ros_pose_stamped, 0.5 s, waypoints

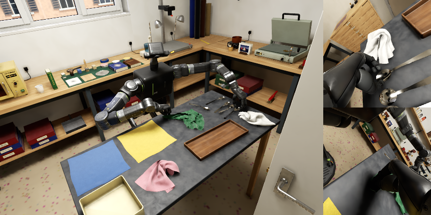R 328 -102 15, 17 26 -95, -30 93 21, 0, tips 14 49 124, 23 43 123, 6 52 128, -10 43 56, -22 42 51. L 595 347 31, 0 1 -100, -99 -11 0, 30, tips 15 -25 124, 24 -69 125, 6 -70 125, -10 -40 66, -21 -39 60. Base. Camera 1252 -754 823, -70 46 -54, 59 80 -8
right_pose: {position: {x: 0.3276, y: -0.1023, z: 0.0148}, orientation: {x: -0.138, y: 0.978, z: 0.120, w: 0.104}}
right_gripper: {position: 0.0000}
right_thumb: {thumb_x: 0.0135, thumb_y: 0.0491, thumb_z: 0.1236}
right_index: {index_x: 0.0229, index_y: 0.0428, index_z: 0.1230}
right_middle: {middle_x: 0.0063, middle_y: 0.0517, middle_z: 0.1279}
right_ring: {ring_x: -0.0097, ring_y: 0.0426, ring_z: 0.0556}
right_little: {little_x: -0.0217, little_y: 0.0417, little_z: 0.0508}
left_pose: {position: {x: 0.5947, y: 0.3470, z: 0.0315}, orientation: {x: -0.744, y: 0.669, z: 0.002, w: 0.002}}
left_gripper: {position: 0.0295}
left_thumb: {thumb_x: 0.0150, thumb_y: -0.0249, thumb_z: 0.1238}
left_index: {index_x: 0.0238, index_y: -0.0692, index_z: 0.1252}
left_middle: {middle_x: 0.0064, middle_y: -0.0697, middle_z: 0.1249}
left_ring: {ring_x: -0.0099, ring_y: -0.0399, ring_z: 0.0659}
left_little: {little_x: -0.0211, little_y: -0.0388, little_z: 0.0596}
base: {forward: 0.0000, left: 0.0000, turn_left: 0.000}

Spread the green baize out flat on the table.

right_pose: {position: {x: 0.3276, y: -0.1046, z: 0.0198}, orientation: {x: -0.132, y: 0.982, z: 0.098, w: 0.090}}
right_thumb: {thumb_x: 0.0202, thumb_y: 0.0855, thumb_z: 0.1019}
right_index: {index_x: 0.0167, index_y: 0.0297, index_z: 0.1159}
right_middle: {middle_x: 0.0035, middle_y: 0.0284, middle_z: 0.1124}
right_ring: {ring_x: -0.0098, ring_y: 0.0420, ring_z: 0.0562}
right_little: {little_x: -0.0210, little_y: 0.0416, little_z: 0.0510}
left_pose: {position: {x: 0.5903, y: 0.3437, z: 0.0516}, orientation: {x: -0.744, y: 0.668, z: 0.002, w: 0.002}}
left_gripper: {position: 0.0298}
left_thumb: {thumb_x: 0.0155, thumb_y: -0.0257, thumb_z: 0.1238}
left_index: {index_x: 0.0239, index_y: -0.0698, index_z: 0.1252}
left_middle: {middle_x: 0.0065, middle_y: -0.0696, middle_z: 0.1249}
left_ring: {ring_x: -0.0099, ring_y: -0.0404, ring_z: 0.0660}
left_little: {little_x: -0.0208, little_y: -0.0388, little_z: 0.0597}
base: {forward: 0.0006, left: -0.0001, turn_left: 0.000}
